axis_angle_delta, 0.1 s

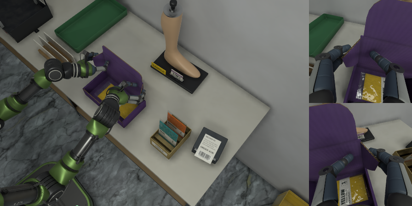R 725 -103 182, 86 -6 -50, -6 -100 0, 38, tips 0 -26 145, 12 26 146, -12 32 147. L 698 131 182, 83 25 -50, 28 -96 0, 45, tips 0 31 146, 12 -30 147, -12 -33 147. Base. Camera 379 -602 1267, 29 33 -90, 74 -67 0

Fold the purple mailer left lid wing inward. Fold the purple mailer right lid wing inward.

right position: -0.5 1.1 0.0; rotation: 0.00 0.01 -1.00 6.0; gripper: 4.5; thumb: 0.0 -0.6 0.1; index: 0.0 0.4 0.1; middle: 0.0 -0.2 0.0
left position: -0.2 -1.1 0.1; rotation: 0.00 0.01 1.00 6.0; gripper: 4.3; thumb: 0.0 0.0 0.0; index: 0.0 0.0 0.0; middle: 0.0 0.5 0.0
base: 0.0 0.0 0.0
